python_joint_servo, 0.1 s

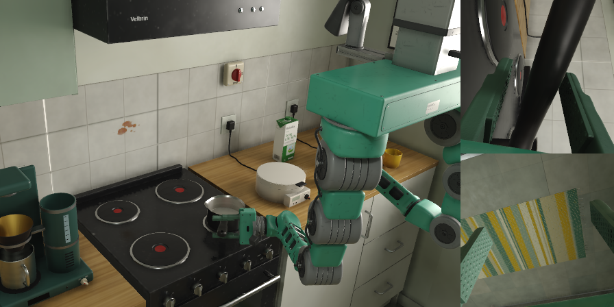R joints -2 -30 17 121 127 139 128, 289 -227 975, 0 0 -100, 0 -100 0, 104. L joints -34 6 -4 76 58 106 146, 490 194 989, 59 80 -4, 21 -11 97, 48. Torso joints 456. Base. Camera -561 1091 1910, 67 -61 -43, -65 -76 6
right.servo_j([-0.030, -0.524, 0.305, 2.115, 2.209, 2.432, 2.239])
right.gripper.move(0.104)
left.servo_j([-0.599, 0.104, -0.072, 1.321, 1.019, 1.845, 2.542])
left.gripper.move(0.048)
torso.move(0.456)
base.move(0.000, 0.000, 0.000)

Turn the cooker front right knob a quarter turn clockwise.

left.servo_j([-0.599, 0.101, -0.073, 1.322, 1.019, 1.846, 2.544])
